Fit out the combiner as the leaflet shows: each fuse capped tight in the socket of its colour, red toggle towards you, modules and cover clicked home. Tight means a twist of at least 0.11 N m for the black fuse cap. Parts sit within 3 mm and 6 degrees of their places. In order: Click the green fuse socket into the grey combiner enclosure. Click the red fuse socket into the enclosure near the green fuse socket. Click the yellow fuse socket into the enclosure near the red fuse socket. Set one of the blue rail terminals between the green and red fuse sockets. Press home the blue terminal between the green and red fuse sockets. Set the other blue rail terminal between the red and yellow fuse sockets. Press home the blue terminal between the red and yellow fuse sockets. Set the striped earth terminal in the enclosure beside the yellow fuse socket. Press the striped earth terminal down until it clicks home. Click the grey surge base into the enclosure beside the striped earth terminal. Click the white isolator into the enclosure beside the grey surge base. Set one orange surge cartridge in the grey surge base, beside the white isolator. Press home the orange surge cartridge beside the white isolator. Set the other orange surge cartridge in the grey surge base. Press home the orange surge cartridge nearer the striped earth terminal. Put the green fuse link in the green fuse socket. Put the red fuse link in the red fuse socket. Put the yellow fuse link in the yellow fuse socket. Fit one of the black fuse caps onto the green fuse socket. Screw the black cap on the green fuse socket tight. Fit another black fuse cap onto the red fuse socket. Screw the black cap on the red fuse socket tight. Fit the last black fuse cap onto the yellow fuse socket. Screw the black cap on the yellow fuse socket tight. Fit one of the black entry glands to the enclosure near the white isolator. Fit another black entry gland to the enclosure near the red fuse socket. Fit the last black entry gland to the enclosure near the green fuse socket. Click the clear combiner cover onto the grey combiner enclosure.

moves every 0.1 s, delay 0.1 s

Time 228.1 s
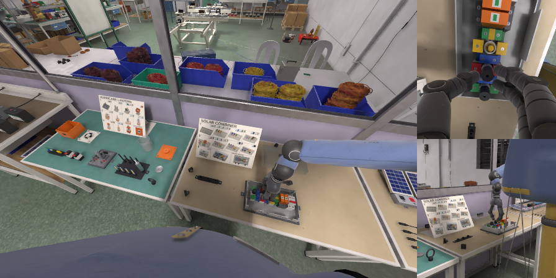C550 R582704318500600499499499400024t500476676i515523678m485523678e675572292

R498499499500454500500e499495502
R498499499500454500500
R498498500500454501500
R499499499500454501500e501493499
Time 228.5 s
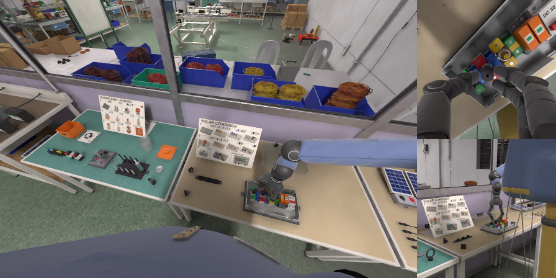C550 R581704318500600499564499423024t500476676i515523678m485523678e675571293

R499499498500454500500
R498498499500454500500
R499498499500454500500
R499499499500453500500e502494500
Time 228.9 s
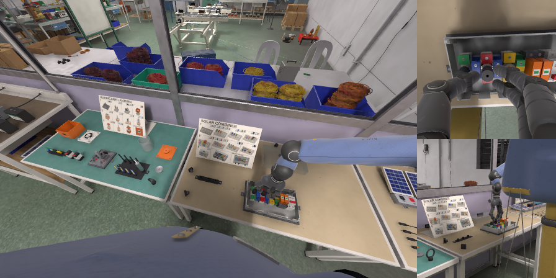C550 R581704318500600500599500484024t500476676i515523678m485523678e674568295

R499499498500453500500
R498499499500455500500
R499501499500463500500e501496500
R499502499500472500500t500503500i500497500m500496500
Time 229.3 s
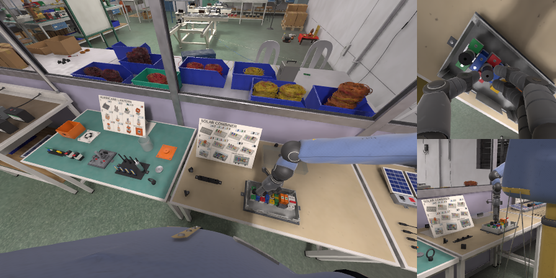C550 R581704318501600500588500548024t500476676i515523678m485523678e673566297

R499502499500484500500t500504500i500496500m500495500
R498502499t500504500m500495500
Rt500499500i500496500m500495500
Ri500496500m500499500
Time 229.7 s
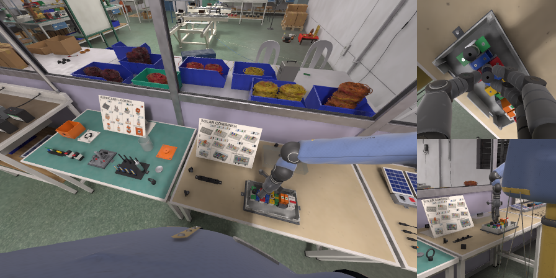C550 R581705318501600500580500560018t500478676i515518678m485518679e673566297

hold
Ri500501500m500499499
R499499499500502500500t500505499i500498499m500495499
R499500499500511500500t500509497i500495498m500492497
R498500499500523500500t500510497i500493498m500491497
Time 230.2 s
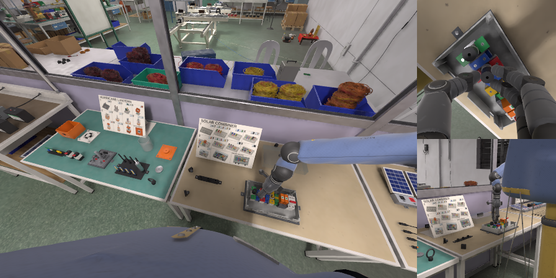C550 R581705318500600500584500554016t500479676i515517677m485517678e673567297

R498499500500534500500e504504494
R498499500500542500500t500509497i500493498m500490497
R499500500500546500500
R499500500500547499500e503506495
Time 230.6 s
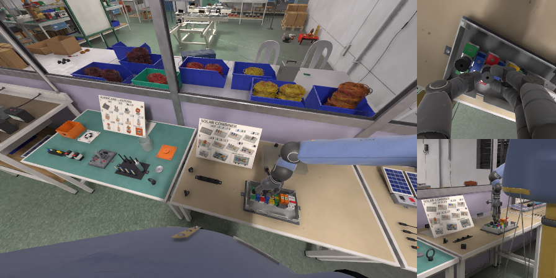C550 R581706318500600499600500496014t500480676i515516677m485517678e674569295

R499499500500547499500m500491497
R499499500500546500500e502504494
R499499500500546500500
R499499500500546499500
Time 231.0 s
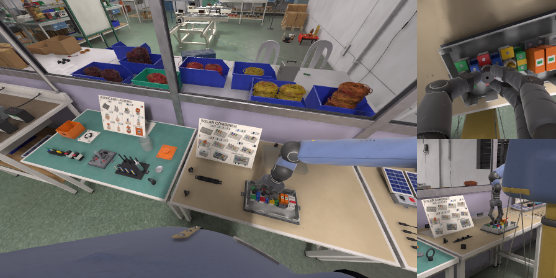C550 R581705318500600499573499432014t500480676i515516677m485517678e674571294

R499499500500547499500
R500499500501547499500e504504493
R500499500501546499500
R499499500500546500500
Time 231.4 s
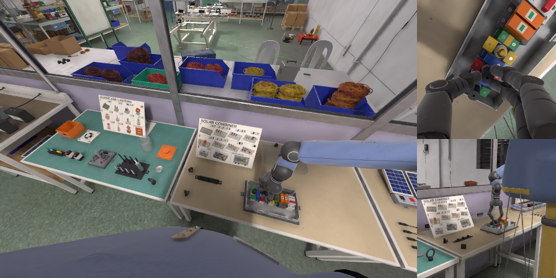C550 R582706318500600500511499401014t500480676i515516677m485517678e675574292

R500499500500547500500e505505491
R500499499500547499500
R499499499500546499500
R499499499500546499500e503505494
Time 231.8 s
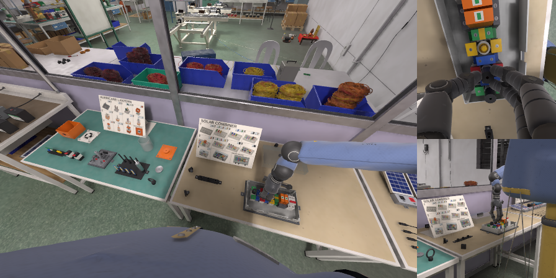C550 R582706318500600499443499418014t500480676i515516677m485517678e676576290

R500499499501546499500
R500499499501547499500e504503493
R499499499500547500500
R499500499500546500500
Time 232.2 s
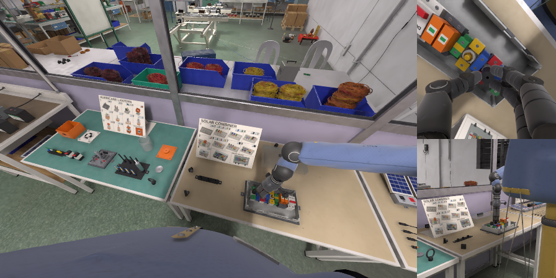C550 R582706318500600500403500476014t500480676i515516677m485517678e677578288

R499499499500546499500e503504495
R499499499500546499500
R499499499500546499500e502504495
R499499498500547500500
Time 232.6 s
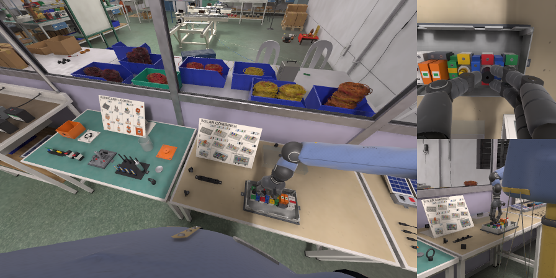C550 R582706318500600499410501544014t500480676i515516677m485517678e677580287

R498499498500547500500e502504494
R498499499500546499500
R498499499500546499500
R498499499500543499500e502503496
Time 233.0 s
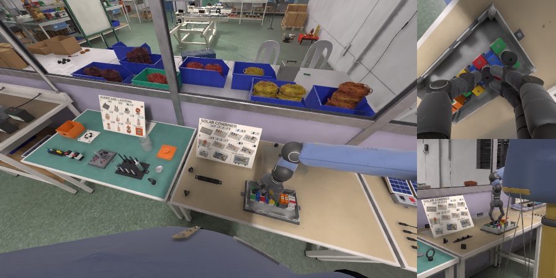C550 R582706317500600499461501592014t500480676i515516677m485517678e677583286

R499499499500535500500
R499499499500523500500t500505498i500497499m500495498
R499499498500511500500t500501500i500499500m500499500
R499498499t500499500i500501500m500501500
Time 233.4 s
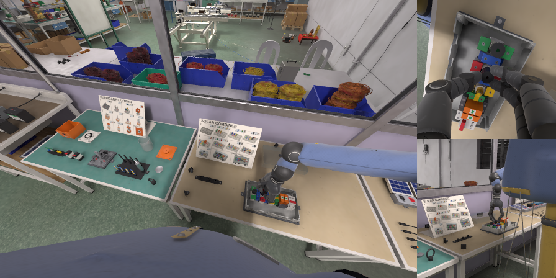C550 R582706317500600499498501600015t500479676i515517678m485517678e677584285

R499498499t500497500i500502500m500502500
Rt500497500i500503500m500503500
hold
Rt500501500
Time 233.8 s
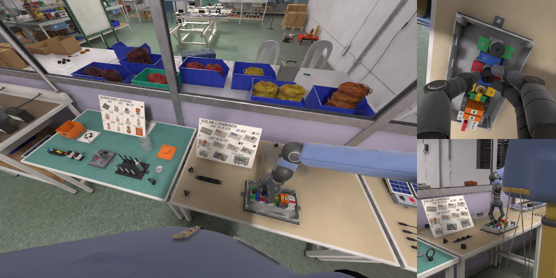C550 R582706317500600499498501600021t500476676i515519678m485520678e677584285

R499499500500495499500t500501500i500501500
R499498500500484499500
R499497500500472500500e503494499
R499496500500462501500i500502500m500502500
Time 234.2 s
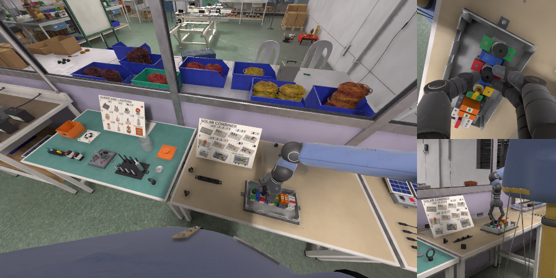C550 R582705317500600499475501597021t500477676i515520678m485521678e677582286

R499495500500456500500t500499500
R499496500500454500500i500502500e502494500
R499497500500454500500e503492500
R499498499500454500500t500499500i500501500
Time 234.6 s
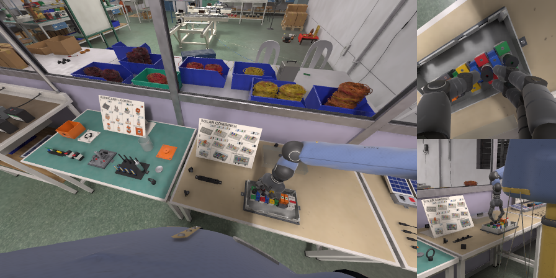C550 R582704318500600500419501558024t500476676i515522678m485523678e677580287

R499498500500454500500
R499498500500454500500e500494501
R498498500500454500500
R498499500499454500500
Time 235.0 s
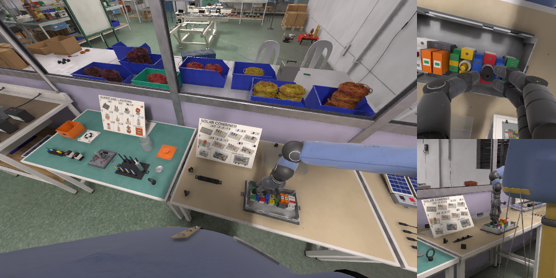C550 R582704318501600500400501492025t500476676i515523678m485523678e677578288

R499499500499453500500e502495500
R499499500500453501500
R499499499500454501500
R499499499500454500500e502495500
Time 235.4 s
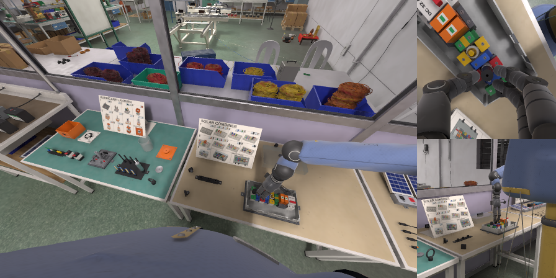C550 R582704318500600499431499428025t500476676i515523678m485523678e677577289

R498498500500454500500
R498498500500454500500e500494502
R498499499500454500500
R498499499500454500500
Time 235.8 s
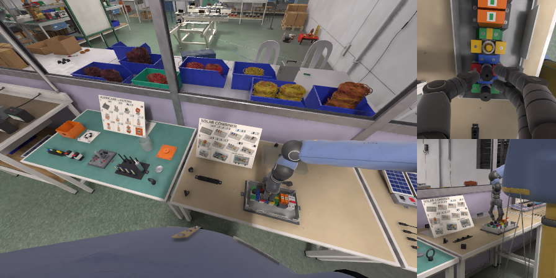C550 R582704318501600499494499400025t500476676i515523678m485523678e676574291

R498498500500454501500e501493500
R499498500500454501500
R498499499500454500500
R498499499500454500500
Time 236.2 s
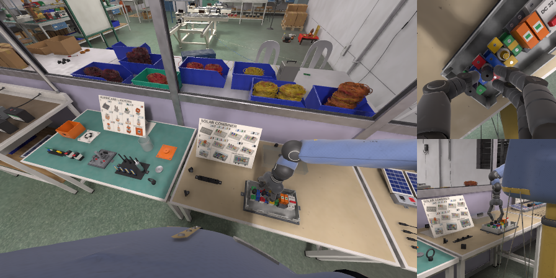C550 R581704318500600499560499420025t500476676i515523678m485523678e675572293

R498498499500453500500e501494501
R499498499500453500500
R499499498500454500500e500494501
R499499498500454501500
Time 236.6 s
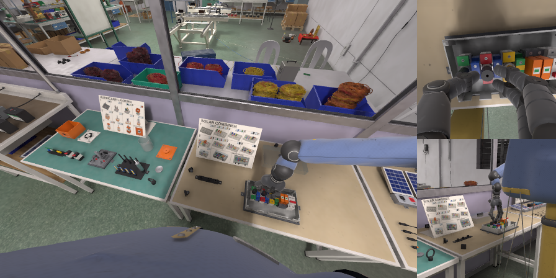C550 R581704318501600499598499480025t500476676i515523678m485523678e674569295

R499499499500454501500
R499499499500455500500e501495500
R499500499500461500500
R499502499500469500500t500502500i500498500m500496499
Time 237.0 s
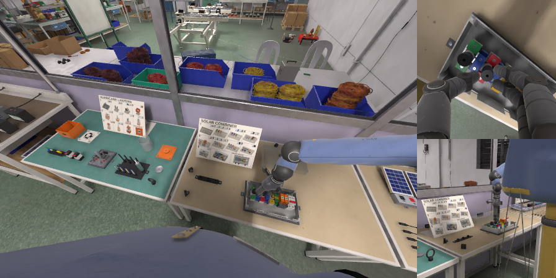C550 R581704318500600500590500544025t500476676i515523678m485523678e674568296

R499503498500482500500t500504500i500495500m500494499
R498502499500494500500m500494500
R498501499t500504500i500495500m500495500
R499500499500500500500t500499500i500495500m500501500
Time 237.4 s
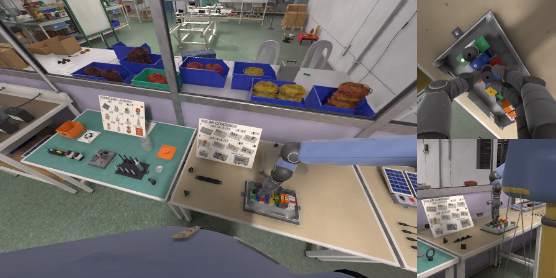C550 R581706318500600500581500558017t500479676i515518678m485518678e673568296

Rt500501499i500499499m500498499
Rt500506498i500496498m500495498
R498499499500501500500t500509497i500495498m500493498
R498499499500509500500e501498499
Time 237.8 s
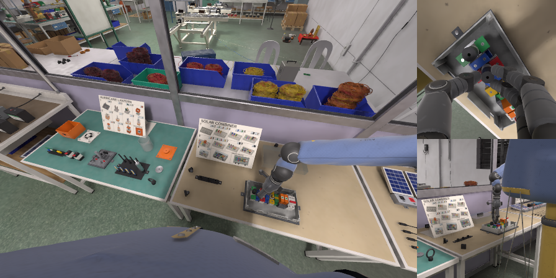C550 R581706317500600500581500558015t500480676i515517678m485517678e674568296

R499500500500520500500t500507498
R499500500500532499500
R499499500500542499500t500508497i500495498m500493497
R499499500500546500500t500509497i500494498m500492497
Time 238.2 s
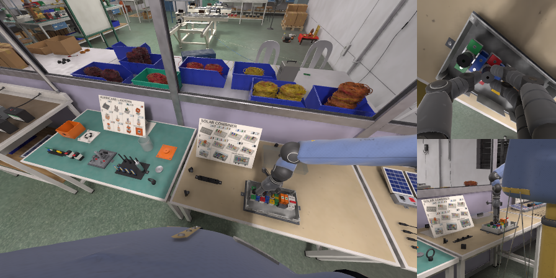C550 R581706318501600499599500516015t500480676i515517678m485517678e674569295

R499500500500546500500t500510496i500493497m500491497e504505493
R499500500500546499500
R499499500500547499500
R499499500500547499500e505505493
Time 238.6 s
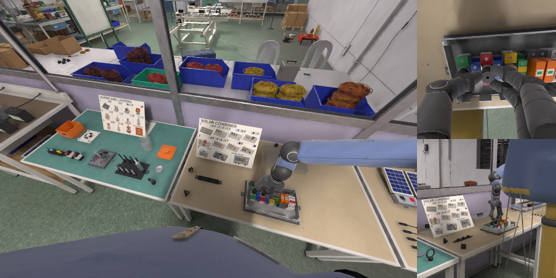C550 R581706318500600499585499448014t500480676i515517677m485517678e674572293

R499499500501546499500
R499499500501546499500
R500499499500546500500e503505492
R500499499500547500500
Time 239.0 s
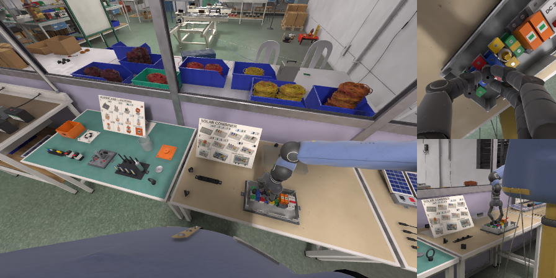C550 R581706318500600499530499405014t500480676i515516677m485517678e675574292

R499499499500547499500
R499499499500546499500e503504495
R500499499500546499500
R500499499500547499500
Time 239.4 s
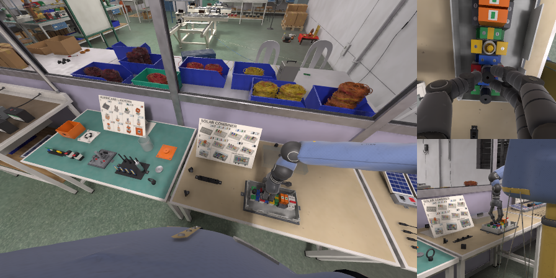C550 R582706318500600499461499408014t500480676i515516677m485517678e676576290

R500499499501547499500e505504492
R500499499501546500500
R499499499500546500500
R499499499500547499500e503504495
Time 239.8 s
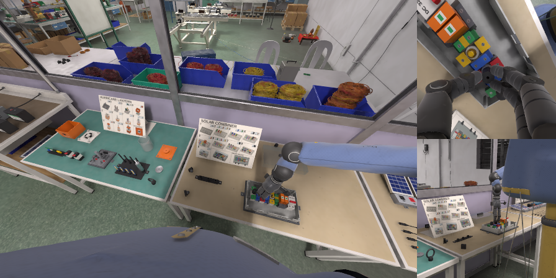C550 R582706318500600499410500456014t500480676i515516677m485517678e677579288

R499499499500547499500
R499499499500546499500e503503495
R499499498500546499500
R499499499500546499500
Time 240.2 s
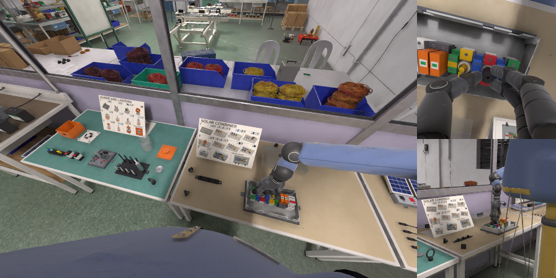C550 R582706318500600499403501526014t500480676i515517677m485517678e677581287

R498499499500547500500e502504494
R498499499501547500500
R498499499500546499500
R498499499500546499500e502504496
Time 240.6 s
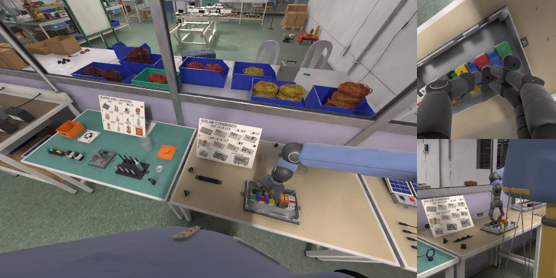C550 R582706318500600499444501583014t500480676i515516677m485517678e677583286

R498499499500544499500
R499499499500536500500
R499499499500526500500t500506498i500496499m500494498
R499498499500514500500t500501500i500499500m500499500e502498497
